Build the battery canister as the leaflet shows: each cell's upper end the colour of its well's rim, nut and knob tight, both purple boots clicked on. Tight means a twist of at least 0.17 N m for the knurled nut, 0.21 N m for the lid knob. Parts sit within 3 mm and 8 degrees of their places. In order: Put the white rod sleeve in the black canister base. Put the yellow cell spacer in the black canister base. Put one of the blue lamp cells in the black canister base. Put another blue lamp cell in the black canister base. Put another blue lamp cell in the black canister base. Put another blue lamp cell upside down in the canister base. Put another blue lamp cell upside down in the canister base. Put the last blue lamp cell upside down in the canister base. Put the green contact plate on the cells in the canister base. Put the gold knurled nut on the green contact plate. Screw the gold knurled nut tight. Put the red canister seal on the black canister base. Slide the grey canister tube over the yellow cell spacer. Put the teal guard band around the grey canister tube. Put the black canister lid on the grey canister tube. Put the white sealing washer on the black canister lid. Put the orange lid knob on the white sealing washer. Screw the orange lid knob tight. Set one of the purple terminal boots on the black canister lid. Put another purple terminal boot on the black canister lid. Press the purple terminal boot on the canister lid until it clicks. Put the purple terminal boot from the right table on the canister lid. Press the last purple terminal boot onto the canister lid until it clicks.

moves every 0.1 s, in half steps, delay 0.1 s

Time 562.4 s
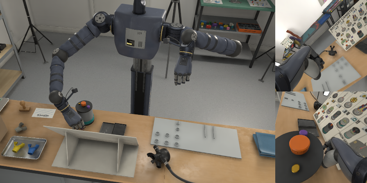C541 R427771481519597517567500426014t515526624i515567625m506544574r490540566l479539560e388709565 L553686478500600500527500596000t521456580i517452624m506457574r490460566l478462560e630667529

hold
R501502499
R501506499
R500510500
R500510500
R501510501500498500500
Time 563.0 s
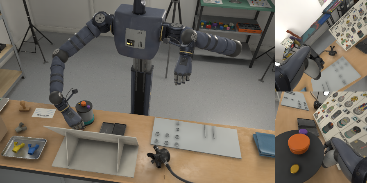C541 R427772481519597517567500426014t515526624i515567625m506544574r490540566l479539560e389710564 L553686478500600500527500596000t521456580i517452624m506457574r490460566l478462560e630667529

R501510501
R500512500
R501512499
R501508499
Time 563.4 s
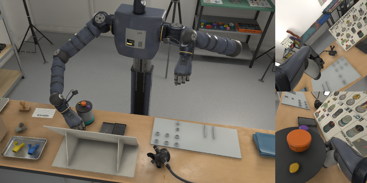C541 R427775481519597518568500427014t515526624i515567625m506544574r490540566l479539560e390711564 L553686478500600500527500596000t521456580i517452624m506457574r490460566l478462560e630667529

hold
hold
hold
Rt500505500i500496500 L500500500
Rt500506500i500495500
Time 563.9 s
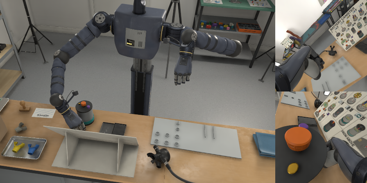C541 R428775480519597518568500427014t515526624i515567625m506544574r490540566l479539560e390711564 L553686478500600500527500596000t521456580i517452624m506457574r490460566l478462560e630667529

Ri500495500
Rt499505500i500494500
Rt499505500i500495500
Rt500505500i501494500
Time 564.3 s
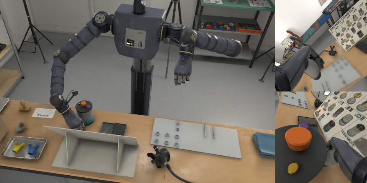C541 R428775480519597518568500427006t516531625i515561626m506543574r490540566l479539560e390711564 L553686478500600500527500596000t521456580i517452624m506457574r490460566l478462560e630667529

Rt500504499i501497499
Rt500507498i501494498m500500498r500500498l500500498
Rm500500497r500500497
Rt500509498i501492498m500500497l501500497
